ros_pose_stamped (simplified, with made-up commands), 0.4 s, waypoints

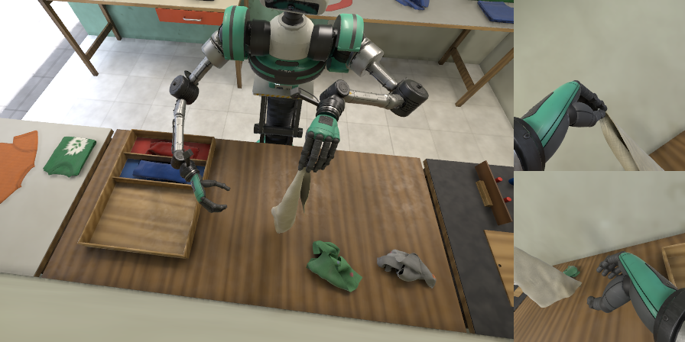R 590 -177 174, 0 93 -37, 100 0 -1, 55, tips 15 12 124, 21 82 125, 4 82 125, -13 82 122, -28 84 109. L 590 62 461, 72 -19 -66, -65 15 -75, 0, tips 15 -46 124, 23 -54 127, 3 -49 127, -13 -47 121, -27 -49 110. Base. Camera 892 -28 962, -47 -5 -88, -12 99 1
right_pose: {position: {x: 0.5901, y: -0.1770, z: 0.1743}, orientation: {x: -0.588, y: -0.584, z: -0.394, w: 0.397}}
right_gripper: {position: 0.0546}
right_thumb: {thumb_x: 0.0150, thumb_y: 0.0122, thumb_z: 0.1242}
right_index: {index_x: 0.0208, index_y: 0.0820, index_z: 0.1252}
right_middle: {middle_x: 0.0039, middle_y: 0.0817, middle_z: 0.1252}
right_ring: {ring_x: -0.0129, ring_y: 0.0820, ring_z: 0.1218}
right_little: {little_x: -0.0278, little_y: 0.0839, little_z: 0.1094}
left_pose: {position: {x: 0.5902, y: 0.0617, z: 0.4614}, orientation: {x: -0.563, y: 0.718, z: -0.325, w: 0.250}}
left_gripper: {position: 0.0000}
left_thumb: {thumb_x: 0.0149, thumb_y: -0.0455, thumb_z: 0.1237}
left_index: {index_x: 0.0231, index_y: -0.0544, index_z: 0.1268}
left_middle: {middle_x: 0.0032, middle_y: -0.0489, middle_z: 0.1267}
left_ring: {ring_x: -0.0129, ring_y: -0.0466, ring_z: 0.1212}
left_little: {little_x: -0.0271, little_y: -0.0486, little_z: 0.1096}
base: {forward: 0.0000, left: 0.0000, turn_left: 0.000}

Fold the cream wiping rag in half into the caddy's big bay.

right_thumb: {thumb_x: 0.0151, thumb_y: 0.0128, thumb_z: 0.1245}
right_index: {index_x: 0.0208, index_y: 0.0822, index_z: 0.1252}
right_middle: {middle_x: 0.0039, middle_y: 0.0818, middle_z: 0.1253}
right_ring: {ring_x: -0.0129, ring_y: 0.0821, ring_z: 0.1218}
right_little: {little_x: -0.0278, little_y: 0.0841, little_z: 0.1094}
left_pose: {position: {x: 0.5901, y: 0.0617, z: 0.4615}, orientation: {x: -0.563, y: 0.718, z: -0.325, w: 0.250}}
left_thumb: {thumb_x: 0.0194, thumb_y: -0.0760, thumb_z: 0.1067}
left_index: {index_x: 0.0189, index_y: -0.0327, index_z: 0.1169}
left_middle: {middle_x: 0.0048, middle_y: -0.0379, middle_z: 0.1205}
left_ring: {ring_x: -0.0129, ring_y: -0.0464, ring_z: 0.1211}
base: {forward: 0.0000, left: -0.0002, turn_left: 0.000}
